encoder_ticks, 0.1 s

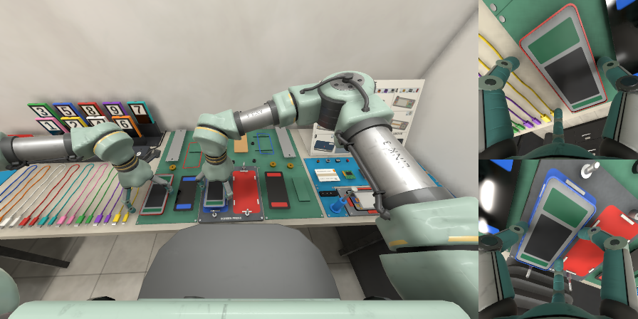R joints 99 3 -105 102 -111 88 -20, 403 65 42, 0 0 -100, 4 -100 0, 78, tips 0 -59 146, 35 22 146, -35 21 146. L joints 103 63 -118 123 -119 87 -54, 395 317 18, -1 0 -100, 4 -100 0, 131, tips 0 73 146, 64 -37 147, -64 -37 147. Torso joints 287. Base. Head 0 48. Camera 105 2 517, 67 0 -75, 0 -100 0
3170,2082,850,3214,790,3045,1820,78,0,-59,146,35,22,146,-35,21,146,3222,2759,708,3443,695,3040,1432,131,0,73,146,64,-37,147,-64,-37,147,287,0,0,2048,2048,2594

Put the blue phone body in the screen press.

3168,2082,847,3208,792,3043,1806,63,0,-46,147,34,15,145,-31,12,145,3222,2759,708,3443,695,3040,1432,131,0,74,146,64,-37,146,-64,-37,146,287,0,0,2048,2048,2594
